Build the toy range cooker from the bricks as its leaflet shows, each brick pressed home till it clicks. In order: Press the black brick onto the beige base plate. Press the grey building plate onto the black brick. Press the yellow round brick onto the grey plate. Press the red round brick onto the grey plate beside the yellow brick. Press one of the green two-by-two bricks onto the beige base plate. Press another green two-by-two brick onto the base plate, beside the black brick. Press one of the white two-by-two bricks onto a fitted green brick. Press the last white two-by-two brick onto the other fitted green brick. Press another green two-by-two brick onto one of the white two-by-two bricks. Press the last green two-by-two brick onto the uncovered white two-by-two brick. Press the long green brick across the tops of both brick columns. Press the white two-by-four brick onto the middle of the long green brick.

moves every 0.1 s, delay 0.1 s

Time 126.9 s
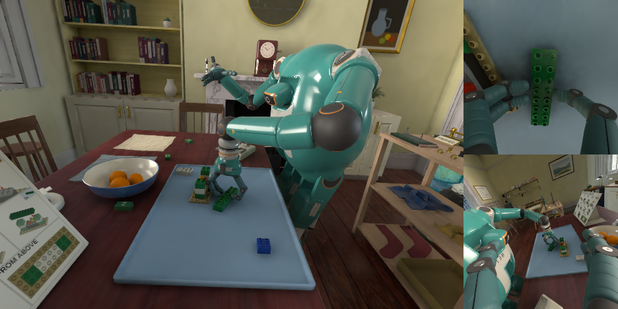C522 R486520517514511402405529489126t500425646i512574647m488574647e533556597 L500607407500600500591500459031t500525630i512477630m488477631e553532357

Lt500497500i500505500m500505500
Lt500502499i500502500m500501500
Lt500498498i500502499m500502499
hold
Lt500495499i500503499m500503499
Lm500503499
hold
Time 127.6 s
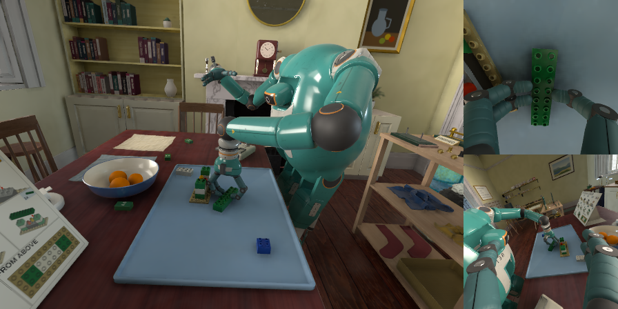C522 R486520517514511402405529489126t500425646i512574647m488574647e533556597 L500607407500600500591500459026t500524629i512481630m488480631e553532357

L500499500
L500488500m500503499
L499475501500499500500i500503499m500504499e497484497
R500500500 L494465503500495500500
L489461507500490499500t500495498i500504499m500505499
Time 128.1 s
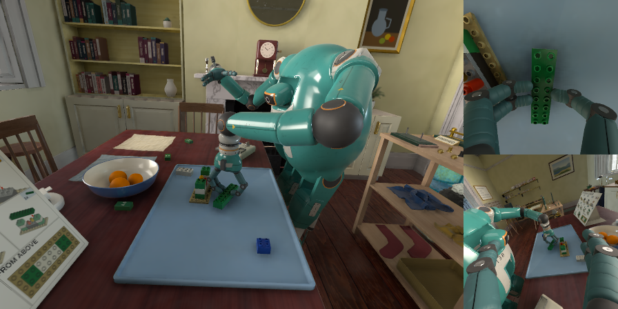C522 R486520517514511402405529489126t500425646i512574647m488574647e534556597 L500600408500600500592500460025t500523630i512481630m488481631e551527356

L481466513500486498500
L473472518499484498500t500493497i500505498m500505498
L469479522499484498500
L468486522500485498500t500492496i500507497m500507497
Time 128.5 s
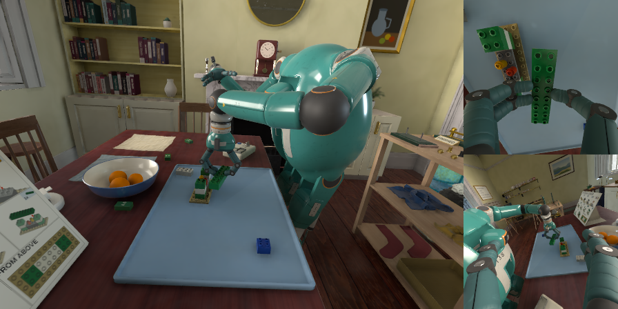C522 R486520517514511402405529489126t500425646i512574647m488574647e534556597 L491586414502600500598498480025t500523630i512481631m488481631e540524363

L472495519500488498500
L478502515500490499500
L487508509500494500500t500490495i500508496m500508496
L495511504
